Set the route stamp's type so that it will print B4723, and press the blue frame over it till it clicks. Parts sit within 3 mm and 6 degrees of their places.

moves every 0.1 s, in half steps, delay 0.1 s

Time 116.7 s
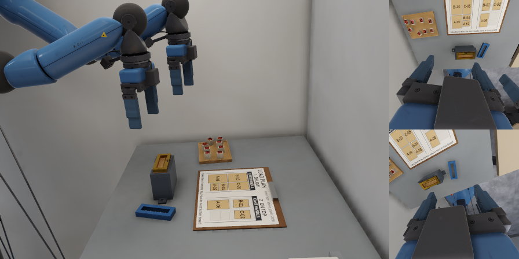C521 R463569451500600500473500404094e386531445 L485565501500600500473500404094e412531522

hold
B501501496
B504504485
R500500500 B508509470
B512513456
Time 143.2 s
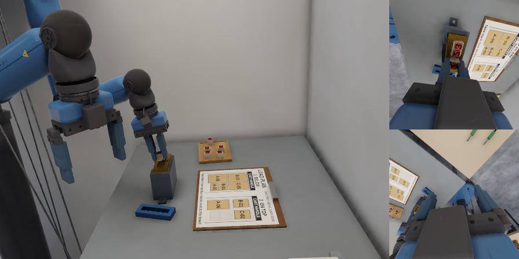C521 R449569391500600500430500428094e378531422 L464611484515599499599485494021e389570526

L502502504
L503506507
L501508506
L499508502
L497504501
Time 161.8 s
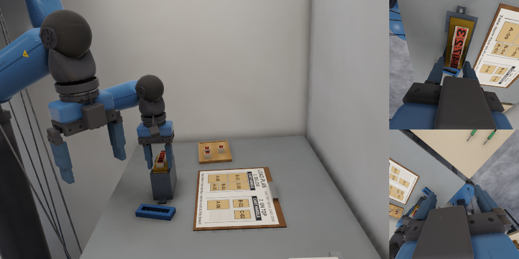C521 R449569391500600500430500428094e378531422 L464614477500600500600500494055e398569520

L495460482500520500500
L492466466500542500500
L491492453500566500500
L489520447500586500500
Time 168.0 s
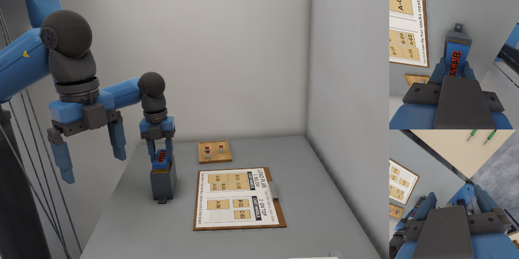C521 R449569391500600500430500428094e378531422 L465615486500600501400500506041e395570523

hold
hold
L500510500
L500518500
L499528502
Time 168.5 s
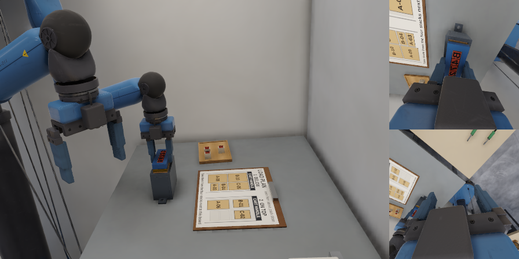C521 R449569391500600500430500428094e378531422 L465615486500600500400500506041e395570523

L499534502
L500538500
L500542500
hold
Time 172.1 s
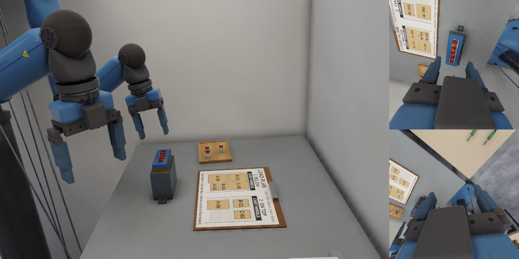C521 R449569391500600500430500428094e378531422 L462594488515599493401516505062e389570526

hold
hold
hold
hold
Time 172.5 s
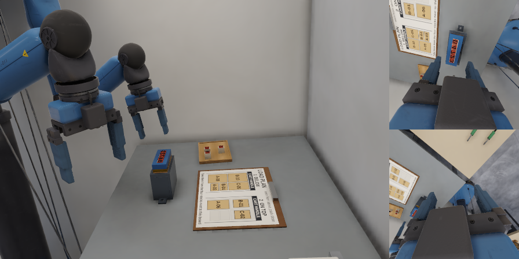C521 R449569391500600500430500428094e378531422 L461594488515599492401516505062e389570526

hold
hold
hold
hold
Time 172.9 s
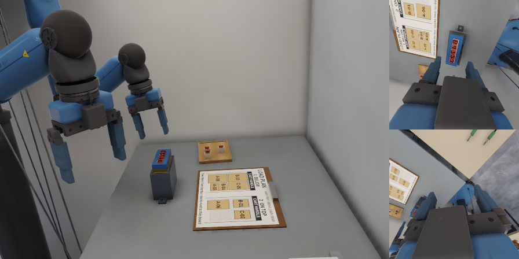C521 R449569391500600500430500428094e378531422 L461594488515599493401516505062e389570526

hold
hold
hold
hold
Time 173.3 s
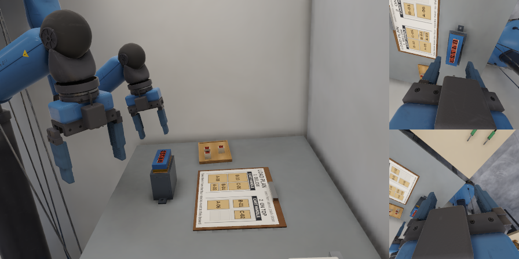C521 R449569391500600500430500428094e378531422 L461594488515599492401516505062e389570526

done
